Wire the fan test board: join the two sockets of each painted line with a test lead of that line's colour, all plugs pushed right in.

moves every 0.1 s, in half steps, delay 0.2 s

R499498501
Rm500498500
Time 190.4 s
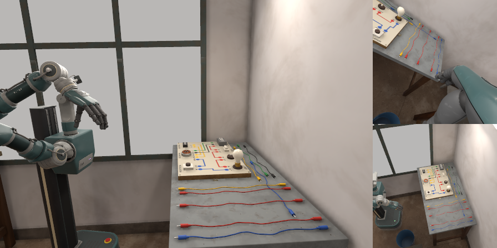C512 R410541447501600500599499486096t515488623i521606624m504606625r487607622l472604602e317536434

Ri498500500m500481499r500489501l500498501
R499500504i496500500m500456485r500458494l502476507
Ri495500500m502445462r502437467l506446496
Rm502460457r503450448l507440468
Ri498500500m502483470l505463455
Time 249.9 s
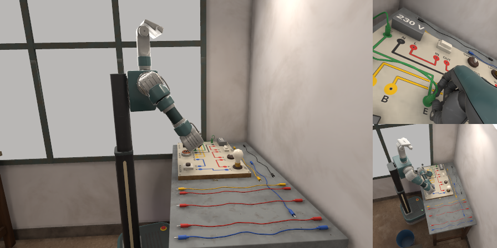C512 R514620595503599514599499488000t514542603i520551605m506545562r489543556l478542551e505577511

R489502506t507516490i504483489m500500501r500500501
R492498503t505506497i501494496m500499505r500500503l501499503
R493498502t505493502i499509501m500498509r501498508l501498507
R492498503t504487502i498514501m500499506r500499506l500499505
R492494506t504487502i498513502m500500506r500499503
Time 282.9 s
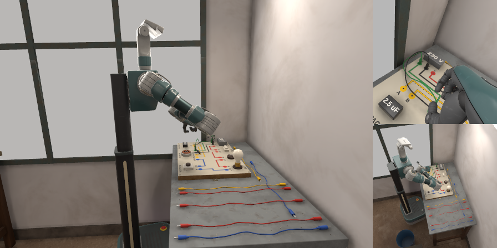C512 R504594600497596527594493534010t517529607i518565608m506544574r490540566l478540559e525556508

R467558493450460477500e505494572
R472560495451466470500e496502585
R476556496460472467500e486508584
R482548499467480468500e483510572
R487536499477486475500
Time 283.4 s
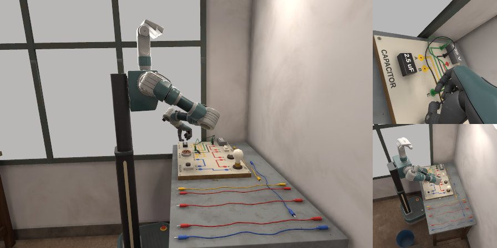C512 R496609596514598483575501566010t517529607i518565608m506544574r490540566l478540559e528554525

R493524499484492482500
hold
R497502500499500496500
hold
hold
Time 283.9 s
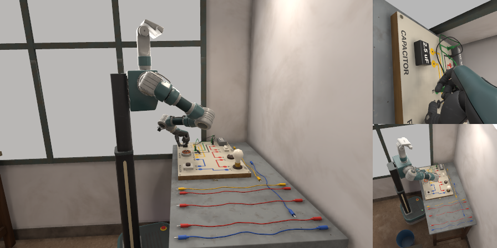C512 R495615595532590470568500573010t517529607i518565608m506544574r490540566l478540559e524556538

R492498511500496500500
R485494521499492499500
R472494537496488496500
R465496550494484494500e475512548
R460500556493484493500e461528543
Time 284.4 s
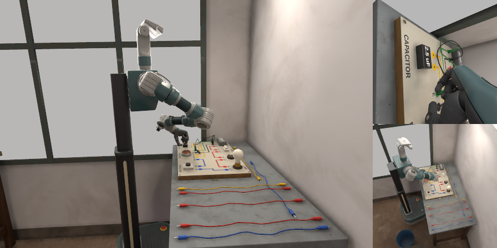C512 R493614598534589471566499575010t517529607i518565608m506544574r490540566l478540559e523556540

R461502554493486493500e452538532
R470504543496488493500e458532523
R479506527497492494500e471522516
R490504513499496496500e486510509
hold
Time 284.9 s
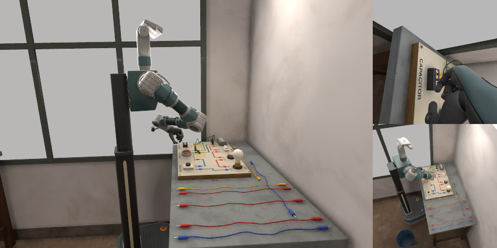C512 R484615611543585470556501583010t517529607i518565608m506544574r490540566l478540559e513563550

R497500500
hold
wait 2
R496500501500494506500e500508483
R493500504500488514500e501518465
R489504506500478523500e503522448
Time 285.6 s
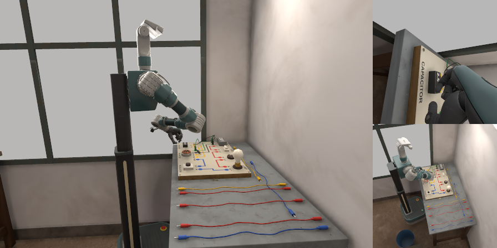C512 R484615612544585471555500584010t517529607i518565608m506544574r490540566l478540559e511564551

R483506509500466528500e513512443
R476508513508454530500e527494446
R471510519515448525500
R465514522520450508500
R458516523524458490500
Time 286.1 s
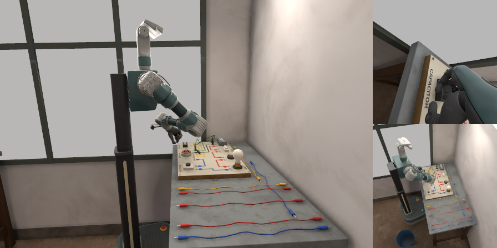C512 R480617614532593481532508594010t517529607i518565608m506544574r490540566l478540559e514567540

R452516526521470470500e468528508
R452516526512482456500e435554518
R458512523502494452500e414562525
R466508520494502455500e410556527
R478506514490504465500e424542518
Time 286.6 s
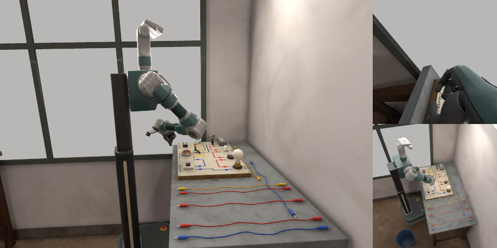C512 R470620621547588508499492600010t517529607i518565608m506544574r490540566l478540559e510571538

R486504509488504478500e444530509
R494502503494502489500e469516503
hold
R500500500500500500500
hold
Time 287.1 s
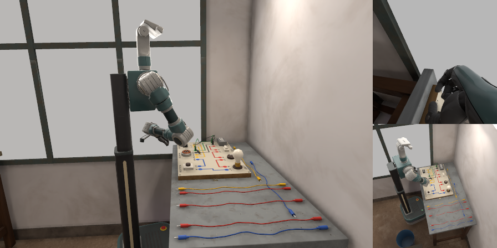C512 R466621624569572501499500600010t517529607i518565608m506544574r490540566l478540559e493581542

hold
R497500494500494503500e501504479
R498502490499486507500e505508460
R498506484497478511500e522500454
R498510484499474513500
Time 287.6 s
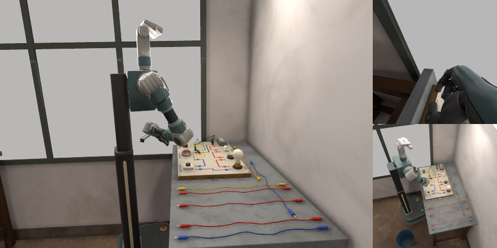C512 R466621624569573502498500600010t517529607i518565608m506544574r490540566l478540559e493581541

R498516490499480510500
R497522494499490507500
R497518500500496503500
R497514500
R497508500
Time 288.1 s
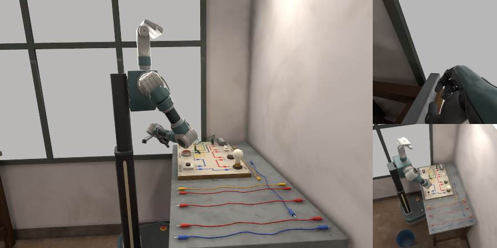C512 R466625621561579512481500598010t517529607i518565608m506544574r490540566l478540559e498580532

hold
hold
R500500500
Rt500503500i500497500
Rt500505500i500495500
Ri501495500
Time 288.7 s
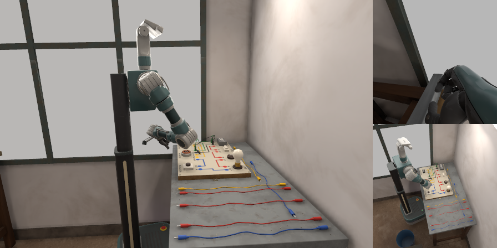C512 R465627621560579512480500598010t517529607i518565608m506544574r490540566l478540559e498581532

Ri501494500
Ri501494500
Rt500501500i500495500
Rt500502499i500494499
Rt500503499
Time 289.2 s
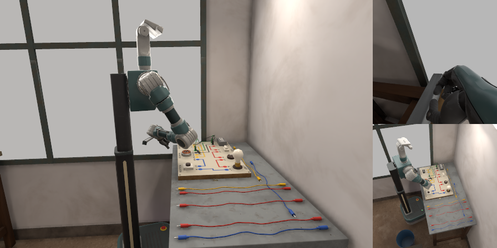C512 R466627621560579512481500598001t517534607i519557608m506544574r490540566l478540559e498581532

Rt500503500
Rt500503500i500498500
Rt500504500
Rt500498500i499505500
Rt500492500i499511500
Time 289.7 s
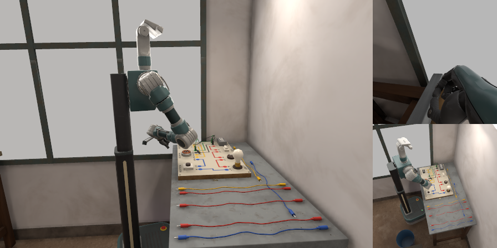C512 R466627621560579512481500598000t517538607i519552608m506544574r490540566l478540559e498581532

Rt500491500i499511500
Rt500493500
hold
hold
R499498501
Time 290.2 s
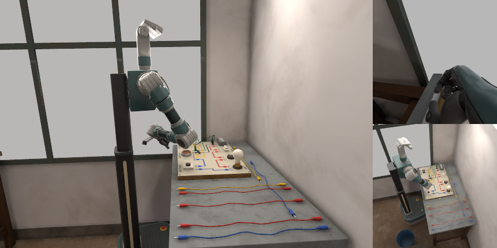C512 R466627621560579512480500598008t517531606i518563608m506544574r490540566l478540559e498581532

R497494500
R497486500
R497474500
R499464501
R497464500e510494510
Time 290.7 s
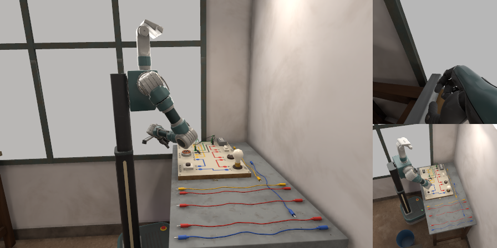C512 R466625621560579512481500598009t517529606i518564608m506544574r490540566l478540559e498580532

R499472499
hold
R499496501
hold
hold
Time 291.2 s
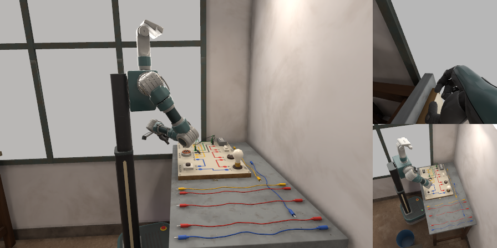C512 R466618621560579512480500598009t517529606i518564608m506544574r490540566l478540559e500579533

R500488486
R502476469
R508462449
R512454439
R509458445e524486464
R505470460e519488477
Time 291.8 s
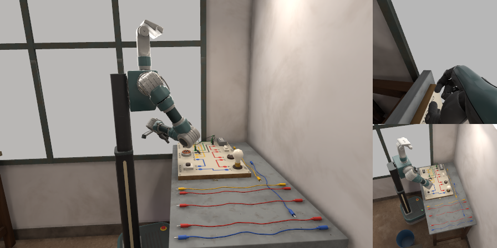C512 R467613616560579512480500598009t517529606i518564608m506544574r490540566l478540559e502579529

R503484480
hold
hold
hold
hold
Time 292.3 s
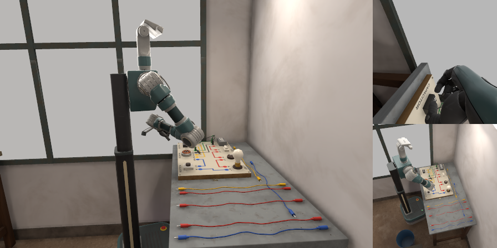C512 R469606607560579512480500598009t517529606i518564608m506544574r490540566l478540559e506576523

hold
R496502501
hold
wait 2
R511494497499506499500
R528488491500516497500
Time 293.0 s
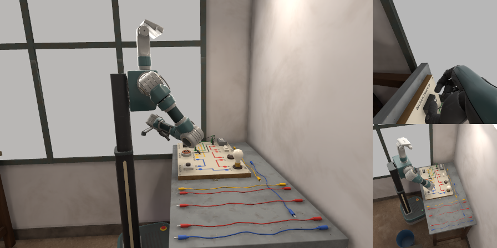C512 R468607607560579512481500598009t517529606i518564608m506544574r490540566l478540559e506577523

R553482482500526497500
R575480475501536496500
R599480467500546494500e514490472
R614482463498554493500e515488473
R624486461498556493500e515486473
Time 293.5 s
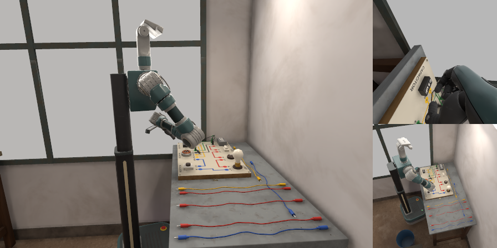C512 R482603602563577499502500600009t517529606i518564608m506544574r490540566l478540559e507576519

R627492461498558493500e514488474
R628500460497558494500e512488479
R625504460497558494500e512490484
R613508464497552494500e508492491
R593510470497544497500e508492497
